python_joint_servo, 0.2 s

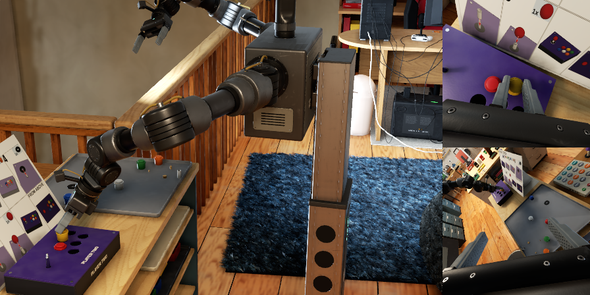R joints 98 47 -67 92 -67 36 -84, 570 -179 1298, 8 82 -57, 87 -33 -36, 110. L joints 92 74 -117 103 -36 -29 -54, 545 546 958, 56 16 -81, 28 -96 0, 23. Torso joints 820. Camera -294 1952 1784, 25 -90 -36, -96 -27 0
right.servo_j([1.702, 0.820, -1.177, 1.601, -1.166, 0.625, -1.472])
right.gripper.move(0.110)
left.servo_j([1.600, 1.287, -2.044, 1.806, -0.636, -0.507, -0.951])
left.gripper.move(0.023)
torso.move(0.820)

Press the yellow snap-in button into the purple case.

left.servo_j([1.564, 1.275, -2.052, 1.786, -0.589, -0.511, -0.965])
left.gripper.move(0.000)
